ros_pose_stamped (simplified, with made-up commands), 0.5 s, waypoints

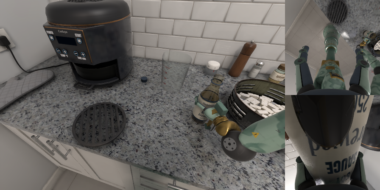R 275 -366 998, 93 -36 0, 36 93 0, 21, tips 0 -21 94, 0 11 93. L 303 -3 1357, 0 0 -100, 0 -100 0, 83, tips 0 50 96, 0 -49 97. Camera 103 -42 1282, 65 -36 -67, -48 -88 0
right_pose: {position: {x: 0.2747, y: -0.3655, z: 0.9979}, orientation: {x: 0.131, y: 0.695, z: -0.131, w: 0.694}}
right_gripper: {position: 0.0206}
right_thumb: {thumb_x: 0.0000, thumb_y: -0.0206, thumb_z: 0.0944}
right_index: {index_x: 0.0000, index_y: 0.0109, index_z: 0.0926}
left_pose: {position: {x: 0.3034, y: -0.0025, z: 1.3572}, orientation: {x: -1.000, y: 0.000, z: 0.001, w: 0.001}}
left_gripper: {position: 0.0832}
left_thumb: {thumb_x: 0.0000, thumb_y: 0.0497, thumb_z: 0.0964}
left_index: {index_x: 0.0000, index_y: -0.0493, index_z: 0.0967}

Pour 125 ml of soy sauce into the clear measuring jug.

right_pose: {position: {x: 0.2886, y: -0.3579, z: 1.0549}, orientation: {x: 0.131, y: 0.698, z: -0.131, w: 0.692}}
right_gripper: {position: 0.0051}
right_thumb: {thumb_x: 0.0000, thumb_y: 0.0034, thumb_z: 0.0848}
right_index: {index_x: 0.0000, index_y: -0.0193, index_z: 0.0725}
left_pose: {position: {x: 0.3033, y: -0.0022, z: 1.3569}, orientation: {x: -1.000, y: 0.000, z: 0.001, w: 0.001}}
